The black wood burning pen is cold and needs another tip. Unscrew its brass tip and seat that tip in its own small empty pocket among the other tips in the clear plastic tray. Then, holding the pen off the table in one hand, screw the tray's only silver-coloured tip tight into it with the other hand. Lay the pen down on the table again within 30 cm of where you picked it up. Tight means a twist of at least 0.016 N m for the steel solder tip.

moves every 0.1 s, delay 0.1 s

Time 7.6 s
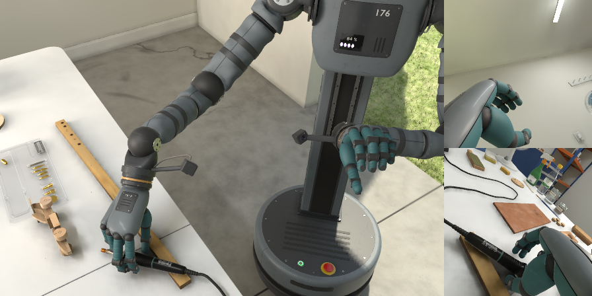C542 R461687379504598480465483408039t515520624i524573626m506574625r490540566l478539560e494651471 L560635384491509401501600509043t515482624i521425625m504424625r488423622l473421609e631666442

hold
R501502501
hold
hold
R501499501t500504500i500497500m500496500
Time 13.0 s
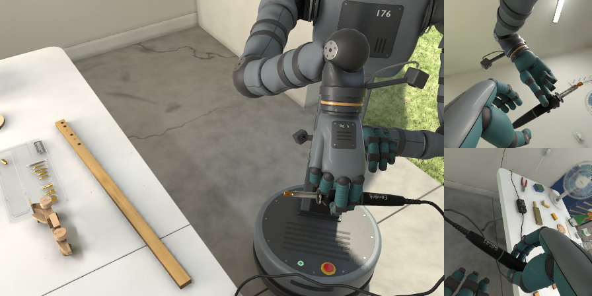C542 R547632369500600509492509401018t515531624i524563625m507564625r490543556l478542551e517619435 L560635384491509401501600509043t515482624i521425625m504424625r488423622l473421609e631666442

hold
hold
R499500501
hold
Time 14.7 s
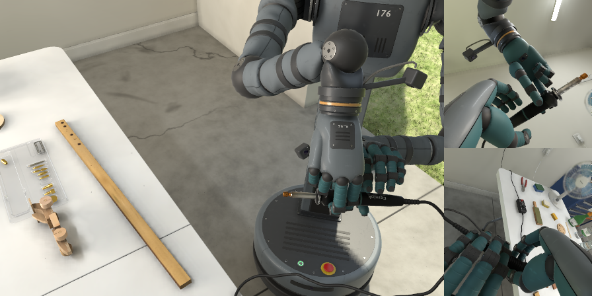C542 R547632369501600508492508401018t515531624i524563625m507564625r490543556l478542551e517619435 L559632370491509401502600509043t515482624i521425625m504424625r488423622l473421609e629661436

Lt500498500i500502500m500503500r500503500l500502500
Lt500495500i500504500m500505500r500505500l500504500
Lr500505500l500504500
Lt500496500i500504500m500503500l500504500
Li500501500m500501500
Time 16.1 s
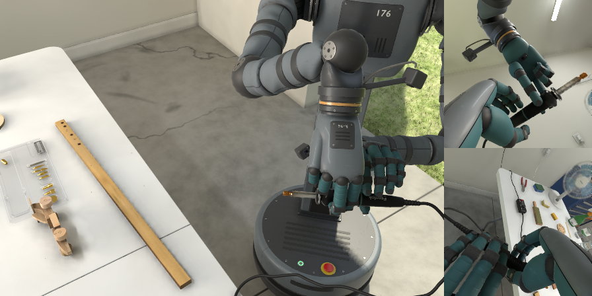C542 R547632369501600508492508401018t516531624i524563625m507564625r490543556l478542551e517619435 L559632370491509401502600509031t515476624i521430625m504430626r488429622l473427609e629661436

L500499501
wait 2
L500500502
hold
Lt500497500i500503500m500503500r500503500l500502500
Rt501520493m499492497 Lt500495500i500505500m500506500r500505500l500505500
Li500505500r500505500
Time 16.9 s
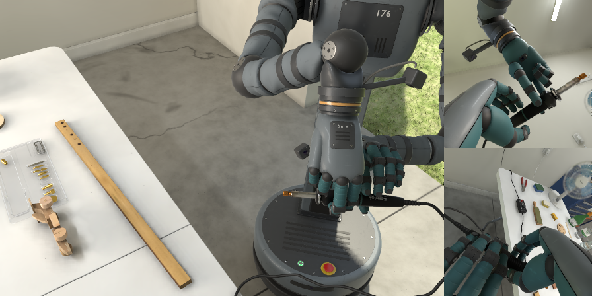C542 R547632369501600508492508401018t516531624i524563625m507564625r490543556l478542551e517619435 L559633370491509401502600509028t515475624i521432626m504432626r488430622l472428609e629661436

Lt500496500i500506500m500506500r500505500l500505500
Lt500496500i500505500m500506500r500505500l500505500
Lt500496500i500506500m500506500r500505500l500505500
Lt500499499i500502499m500501499r500507500l500507500
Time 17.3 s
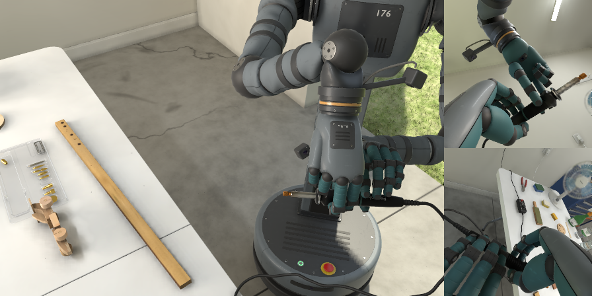C542 R547632369501600508492508401018t516531624i524563625m507564625r490543556l478542551e517619435 L559633370491509401502600509018t515471625i521438626m504439626r488437622l472435609e629661436

Lt501494498i500503498m500501498r500506500l500506500
Lt501489497i500505498m500502498
Lm500502499r500502499
Lr500502499
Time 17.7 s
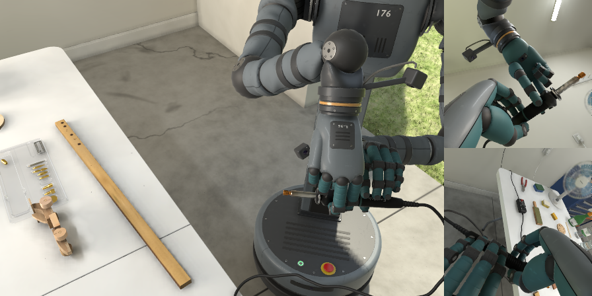C542 R547632369501600508492508401018t516531624i524563625m507564625r490543556l478542551e517619435 L559633370491509401502600509017t515471624i521439625m504439625r487441622l472441609e629661436

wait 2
Lt501484495i499507498m500503499
Lt501480494i499509497m500504499r501503499
Li499510497
Lt502480494i500511497m500505499r501504498l500501500
Lm500505498
hold
Rt501515496i499492498m499493498 Lt501480493r500503499
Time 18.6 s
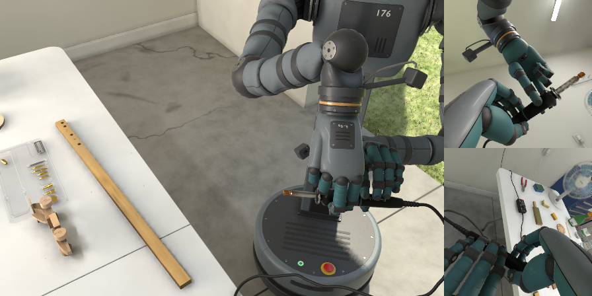C542 R547632369501600508492508401018t516531624i524563625m507564625r490543556l478542551e517619435 L559633370491509401502600509015t515470624i521439626m504440625r488441622l472442609e629661436

Rt500505498i500497499m500498499
Rt500499500i500501500m500501500
Rt500499500i500501500m500501500
Rt500498500i500502500m500502500
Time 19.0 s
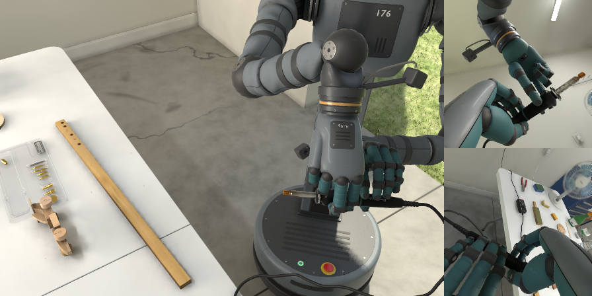C542 R547632369501600508492508401022t515529624i524565626m507566626r490543556l478542551e517619435 L559633370491509401502600509015t515470624i521439626m504440625r488441622l472443609e629661436

Rt500498500i500502500m500502500
Rt500494500i500505500m500506500r500499501l500499501
Rt500492500i499508500m500508500r500499502l500500503
Rm500506500r500498506l501498505
Rr500499504l500499503
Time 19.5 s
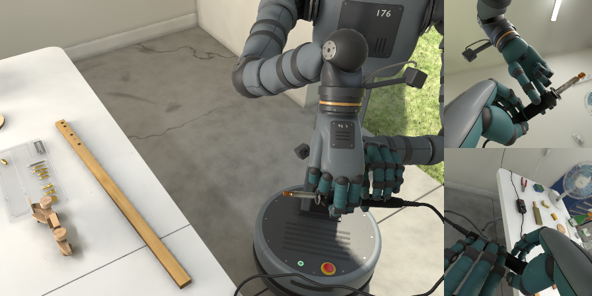C542 R547632369501600508492508401032t515524624i524570626m507571626r490542557l478541552e517619435 L559633370491509401502600509015t515470624i521439626m504440625r488441622l472443609e629661436

Rr500499507l501498505
Rr500499505
R500499501r500499503
R500494501r500500502l500500501
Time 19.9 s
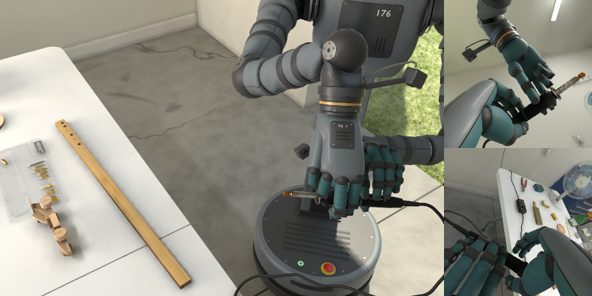C542 R547632369501600508492508401039t515520624i523574626m507574626r490541564l479539558e517619435 L559633370491509401502600509015t515470624i521439626m504440625r488441622l472443609e629661436

R501488501r500500501l500500501e500488498
R501483500e498480498
R500479499e500476497
R500476499e500475498
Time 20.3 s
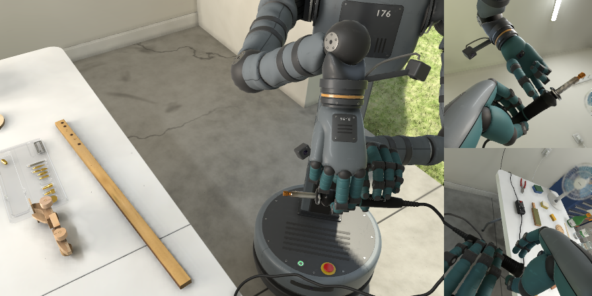C542 R547627369501600508492508401039t515520624i523574626m507574626r490540566l478539560e516612435 L559633370491509401502600509015t515470624i521439626m504440625r488441622l472443609e629662436

R501475500500500500500e502473499
R500483501
hold
hold
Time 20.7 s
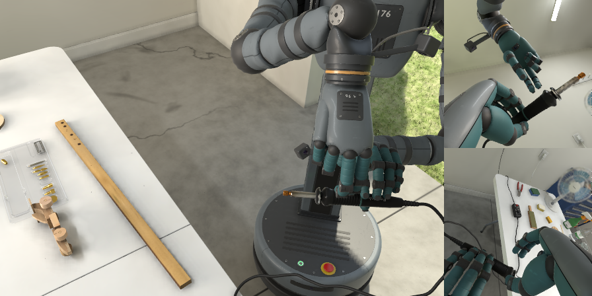C542 R547618368501600509491509401039t515520624i523574626m507574626r490540566l478539560e516605435 L559633370491509401502600509015t515470624i521439626m504440625r488441622l472443609e629662436

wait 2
Rt500499500
Rt500494501i499507501m499492496
Rt500483501i497518501m498478482
Rt500475500i495525499m499471462
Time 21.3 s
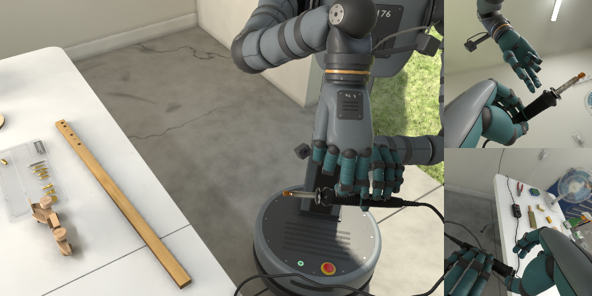C542 R547618368501600509491509401042t515517625i523578626m506569623r490540566l478539560e516605435 L559633370491509401502600509015t515470624i521439626m504440625r488441622l472443609e629662436

Rt500474498i493523497m501480461
Ri494515497m501492470
Rm501498488
Rm500499494
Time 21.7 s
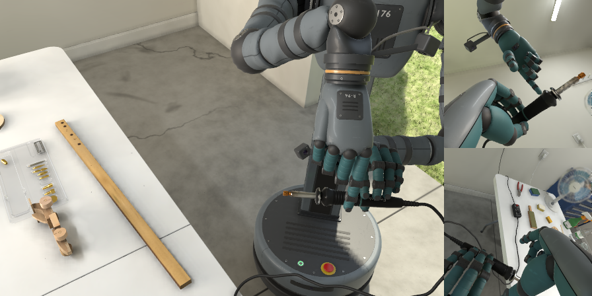C542 R547619368501600509491509401071t515489623i515605624m506544579r490540566l478539560e516605435 L559633370491509401502600509015t515470624i521439626m504440625r488441622l472443609e629662436

Rm500500496
R496500501501500498500t500508501i500496501 Lt500480494i499511496m501504499r500504498
R485503501503501495500t500514501i500491501e490499504
R476505501504502492500t500515501i500488501e482499508 L500499501
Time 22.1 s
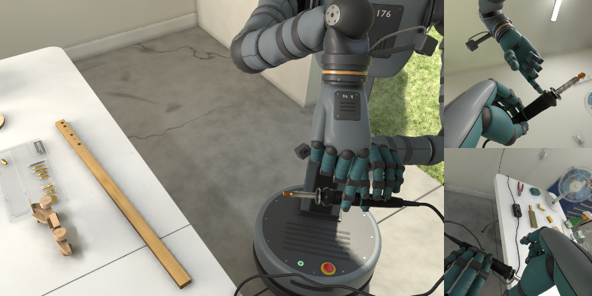C542 R544619368504599511491511401061t515496624i515600626m506544574r490540566l478539560e514605435 L559633370491509401502600509016t515470624i521440626m504440626r487441622l472443609e629661436

R472505502504502491500t500512500i500490500
R472506502505502491500t500512500i500490500
R474506502505502491500t500514500i500489500
R474506502504501490500t500513500i500489500
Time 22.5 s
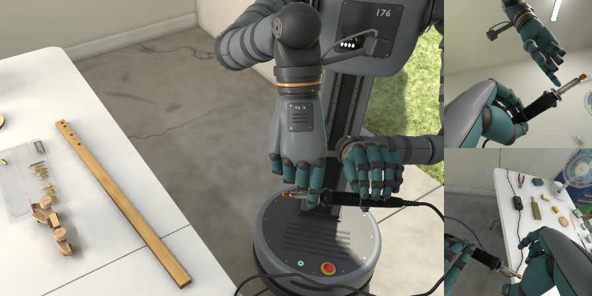C542 R532622369518597518490520402038t515512624i515585626m506544574r490540566l478539560e508606438 L558633370491509401502600509016t514470624i521440625m504440626r487441622l472443609e629661436

R473506501504501491500t500511500i500490500
R478505501504502493500t500509500i500488500
R489502502502501496500t500508500i500487500
Rt500499500i500496500
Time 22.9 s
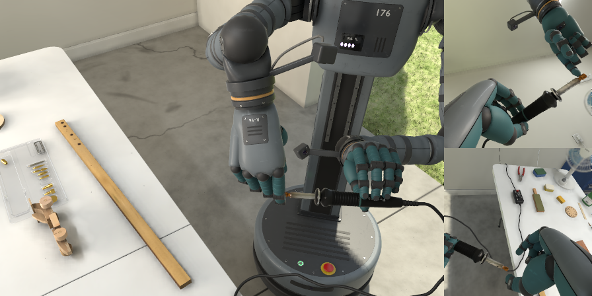C542 R524624369529593522491526404021t515523625i515573626m506543574r490540566l478539560e505606439 L558633370491509401502600509016t514470624i521440625m504440626r487441622l472443609e629661436

Rt501506498i501492498m500500499r500500499l500500499
Rt500502500i500496500m500500501r500500501l501500500
Rt500503500r500500501
Rt499502501m500500501r500500501
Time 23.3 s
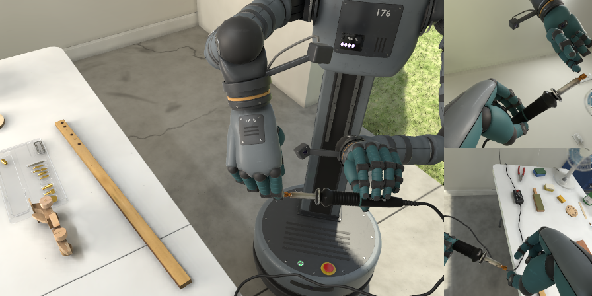C542 R523624369529593522491526404012t515527624i515565626m506543575r490540567l479539560e505606440 L558633370491509401502600509016t514470624i521440625m504440626r487441622l472443609e629661436

Rt500504499i500494498m500500499r500500499
Rt500502500i500499499m500500499 Lt502479493
hold
Rm500500501
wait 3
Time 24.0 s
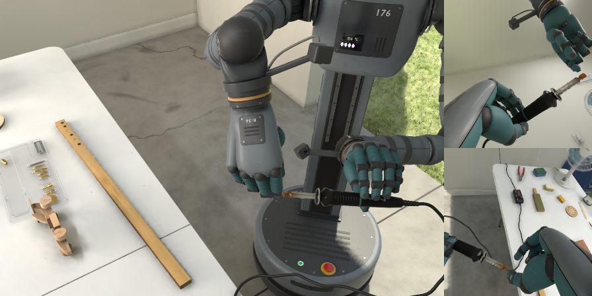C542 R524624369529593522491526404010t515529624i515564625m506543575r490540566l479539560e505606440 L558633370491509401502600509016t515470624i521440625m504440626r487441621l472443609e629661436

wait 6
R503507503
R506514504
R506515504
R505512503500500501500
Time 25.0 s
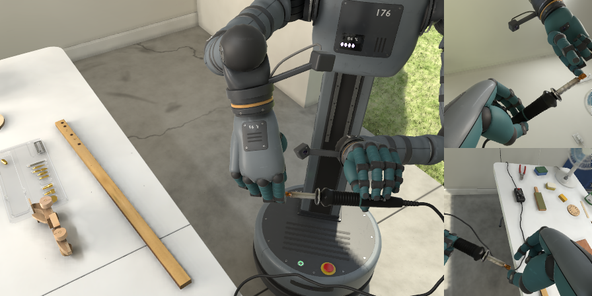C542 R525628370529593522491526404010t515529624i515564625m506543575r490540566l479539560e504609440 L558633370491509401502600509016t515470624i521440625m504440626r487441621l472443609e629661436

R504510503
R504509504
hold
hold
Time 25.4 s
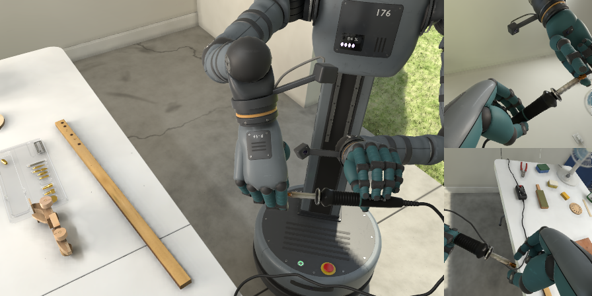C542 R526632371528593522491526404010t515529624i515564625m506543575r490540566l479539560e503613441 L558633370491509401502600509016t515470624i521440625m504440626r487441621l472443609e629661436

R501499501
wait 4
R502499501
hold
hold
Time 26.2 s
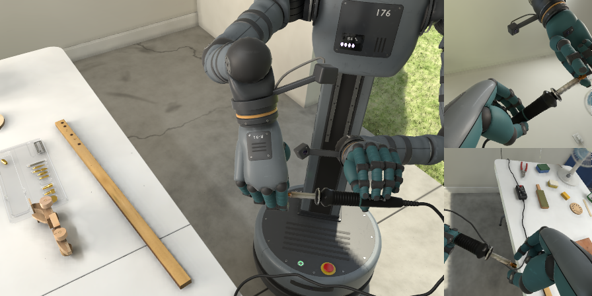C542 R526632370529593522491526404010t515529624i515564625m506543575r490540566l479539560e503613441 L558633370491509401502600509016t515470624i521440625m504440626r487441621l472443609e629661436

hold
Rt500505500i500497501
hold
Rt500505500i500496500
Rt500504500i501494500
Rt500504500i501494500
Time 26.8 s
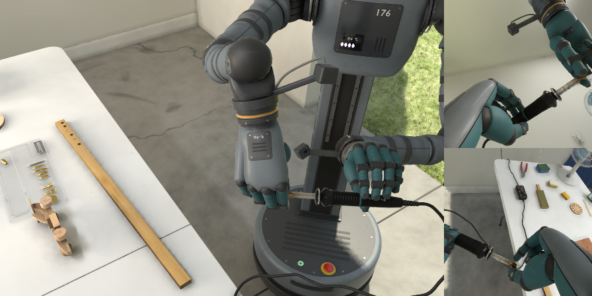C542 R526632370529593522491526404003t515534624i516561626m506543575r490540566l479539560e503613441 L558633370491509401502600509016t515470624i521440625m504440626r487441621l472443609e629661436

Rt500504500i501495500
Ri501494500
Rt500503499i500496499m500500499
Rt501507497i501492496m500500497r500500498l500500498
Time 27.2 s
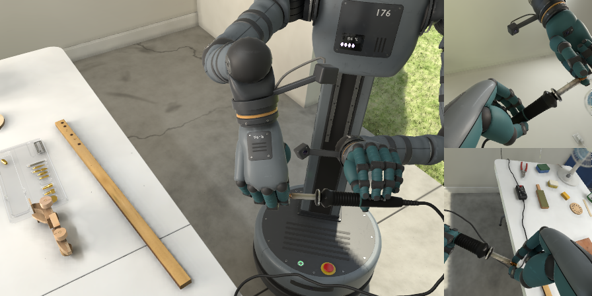C542 R526632370529593522491526404000t515536625i516557626m506543575r490540566l479539560e503613441 L558633370491509401502600509016t515470624i521440625m504440626r487441621l472443609e629661436

Rt501509497i501491496r500500497l500500497
Rt501512496i502491496m500500497r500500497
Rt501512497i502490497m500500497r500500497l501500497
Rm500500497r500500497
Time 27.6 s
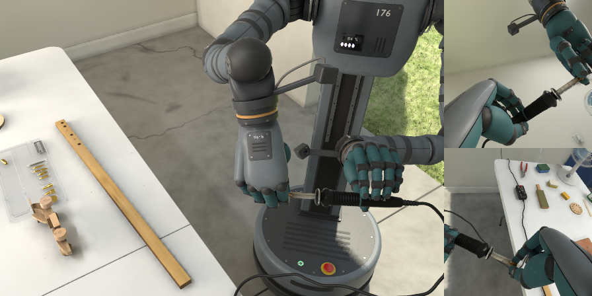C542 R526632370529593522491526404000t515537624i517555626m506543571r490540563l479539557e503613441 L558633370491509401502600509016t515470624i521440625m504440626r487441621l472443609e629661436

Rt500510498i501489497m500500497r500500497l501501498
Ri501488496m500500497r500500497l500500498
Rt501516494i502482493m500500497l500501498
Rt503525489i505474488m500500497r500501498
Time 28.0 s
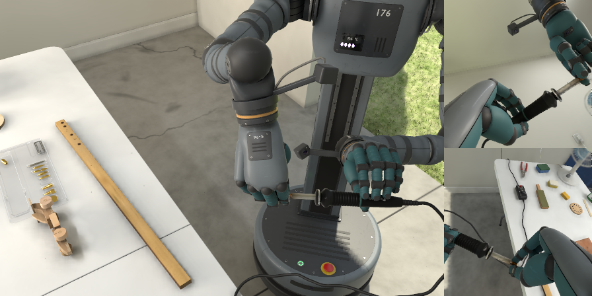C542 R526632370529593522491526404000t515538625i516555626m506543568r490540560l479540554e503613441 L558633370491509401502600509016t515470624i521440625m504440626r487441621l472443609e629661436

R501500502498500500500t503527488i505473487m500500497l500501499
R501499503494500500500m500501498r499501498l500501499
R501499503490500501500i505472487m500501498r499501498l500501499
R501499504486500501500l500501499
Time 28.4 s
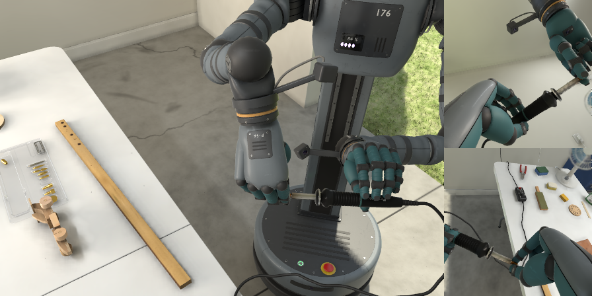C542 R526632371528595516491520402000t515539624i517555626m506544564r490541557l479541552e500617443 L558633370491509401502600509016t515470624i521439625m504440626r487441621l472443609e629661436

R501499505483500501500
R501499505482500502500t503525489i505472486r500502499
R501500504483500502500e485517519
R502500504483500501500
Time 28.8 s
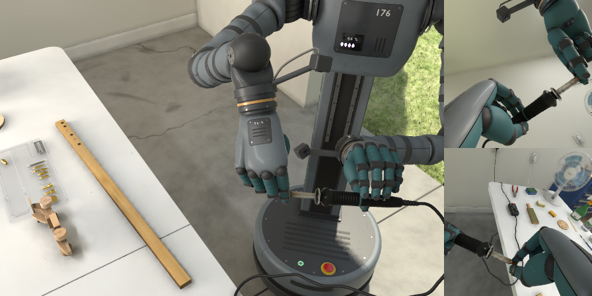C542 R526632371526596492491494401000t515539624i516554626m506545563r490542556l478542551e493625452 L558633370491509401502600509016t515470624i521439625m504440626r487441621l472443609e629661436

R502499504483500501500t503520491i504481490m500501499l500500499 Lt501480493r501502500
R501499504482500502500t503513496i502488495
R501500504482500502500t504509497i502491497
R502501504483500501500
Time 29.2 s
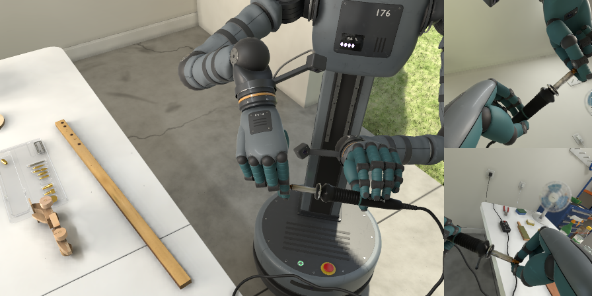C542 R526632371523591466491467406000t512541624i517550625m506545562r490543556l478542551e488633461 L558632370491509401502600509015t516469624i521438626m504440626r488442621l472443609e629661436

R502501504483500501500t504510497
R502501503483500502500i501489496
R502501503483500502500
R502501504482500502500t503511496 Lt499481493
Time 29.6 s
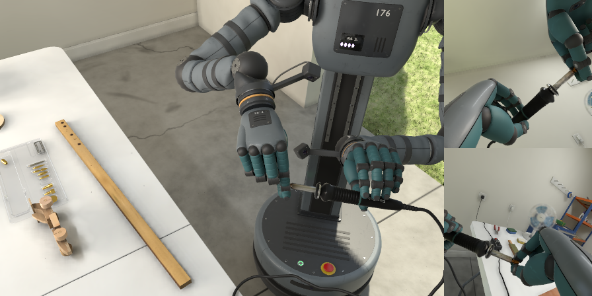C542 R526632372521580443492444418000t513541624i518550625m506546562r490543556l478542551e487641470 L558633370491509401502600509015t516469624i521438626m504439626r488442622l472443609e629661436

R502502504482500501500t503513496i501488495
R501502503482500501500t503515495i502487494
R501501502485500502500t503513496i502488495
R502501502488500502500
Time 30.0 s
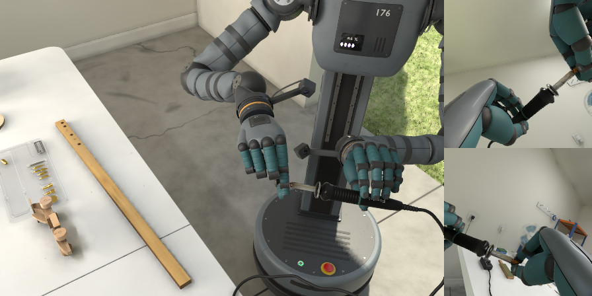C542 R526632372520564426493426434000t512541624i517550625m506546562r490543556l478542551e489649477 L558633370490509401502600509015t516469624i521438626m504439626r488442622l472443609e629661436

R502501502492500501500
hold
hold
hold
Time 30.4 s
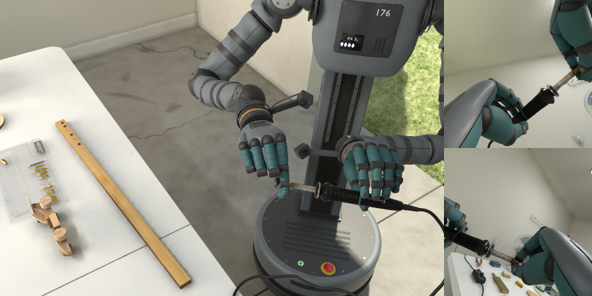C542 R526633372519555419494418443000t512541624i517550625m506546562r490543556l478542551e492654480 L558633370490509401502600509015t515469624i521438626m504439626r488442622l472443609e629661436

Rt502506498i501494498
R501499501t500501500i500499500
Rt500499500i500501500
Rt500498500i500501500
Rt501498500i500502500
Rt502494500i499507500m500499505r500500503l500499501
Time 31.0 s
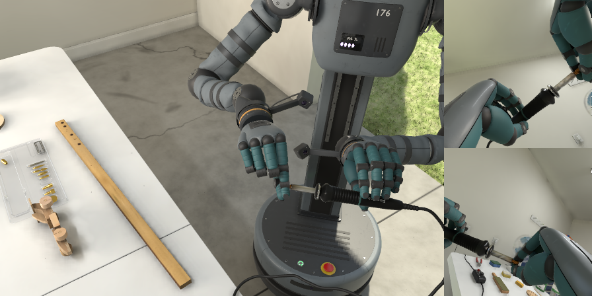C542 R526632372519555419494418443000t511539624i517552626m506546562r490543556l478542551e492654480 L558633370491509401502600509015t515469624i521438626m504439626r488442622l472443609e629661436

Rt502489500i498513500m500499504r500497506l501498505
Rt502490500m500499505r500499504l500499504
Ri499508500m500497505r500498505l501499506
Rt501498500m500498505r500499505
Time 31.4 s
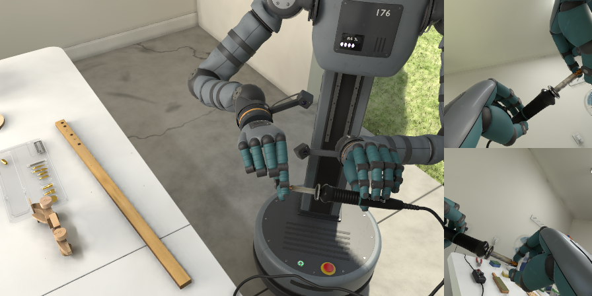C542 R526632372519555419494418443010t514529624i515564625m506544567r490541561l478540555e492654480 L558633370491509401502600509015t515469624i521439626m504439626r488441622l472443609e629661436

Rm500499504l501499504
Rl500500502
R501497504m500500502r500500501
R500494509m500501502 Lt501481494m500506497r500504499
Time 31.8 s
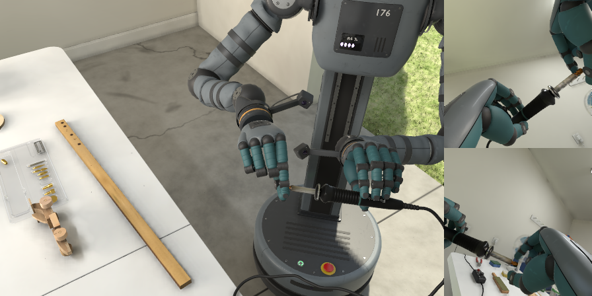C542 R526632372519555419494418443011t514528624i515566625m506542572r490540565l479539559e492654481 L558633370491509401502600509015t515469624i521439626m504439626r488441622l472443609e629661436

R498492513
R498491513
R499491511503500500500
R499491508507501499500
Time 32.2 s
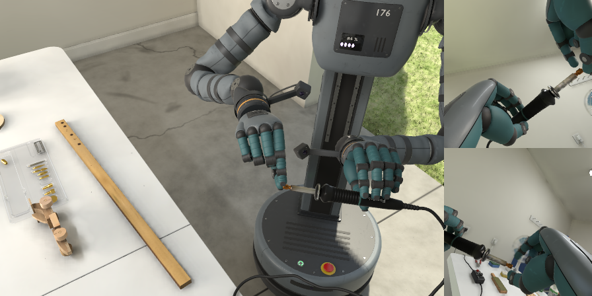C542 R525629377519556419494418442011t514528624i515566625m507543574r490540566l478539559e488651483 L558633370491509401502600509015t515470624i521439626m504440626r488442622l472443609e629661436

R499491504513501498500
R500491499519501498500
R500492495524502498500
R501493493528502498500
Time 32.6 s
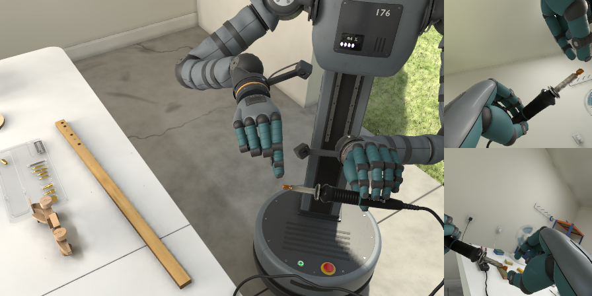C542 R524626378519572434491434425011t514528624i515566625m507543574r490540566l478539559e484640474 L558633370491509401502600509015t515470624i521439626m504440626r488442622l472443609e629661436

R501493491530502497500
R501492491531502497500
R502493491531502498500
R502494490531503498500
